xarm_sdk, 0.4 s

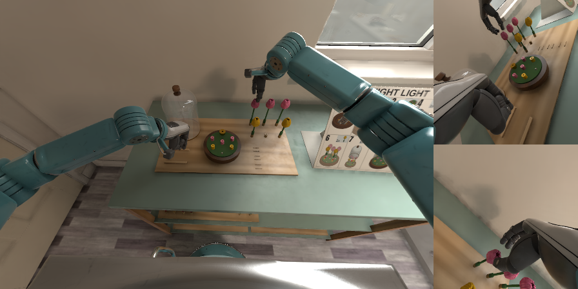R 660 -143 173, 0 0 -100, 100 0 0, 32, tips 15 23 125, 24 70 125, 6 71 125. L 466 127 96, 0 0 -100, -88 47 0, 0, tips 21 -44 80, 18 -47 124, 6 -43 74. Base. Camera 143 2 549, 59 1 -80, 2 -100 0
right.set_servo_cartesian([660.3, -142.8, 173.3, -179.8, 0.0, 90.0])
right.set_gripper_position(283)
right.move_thumb(15.4, 23.5, 124.6)
right.move_index(24.1, 70.3, 125.0)
right.move_middle(6.2, 70.6, 125.0)
left.set_servo_cartesian([466.3, 127.2, 95.8, -179.8, -0.2, -118.0])
left.set_gripper_position(0)
left.move_thumb(21.3, -44.0, 80.4)
left.move_index(17.7, -46.8, 124.2)
left.move_middle(5.9, -43.3, 74.4)
base.move(0.0, 0.0, 0.0)

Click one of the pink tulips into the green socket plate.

right.set_servo_cartesian([659.4, -142.1, 169.3, -179.8, 0.0, 90.0])
right.set_gripper_position(284)
right.move_thumb(15.6, 23.1, 124.7)
right.move_index(24.1, 70.5, 125.1)
right.move_middle(5.9, 70.6, 125.2)
left.set_servo_cartesian([466.3, 127.0, 95.5, -179.8, -0.2, -117.9])
left.move_thumb(21.2, -44.6, 80.1)
left.move_index(17.6, -47.4, 124.7)
left.move_middle(6.6, -42.9, 75.2)
base.move(0.0, 0.1, 0.0)
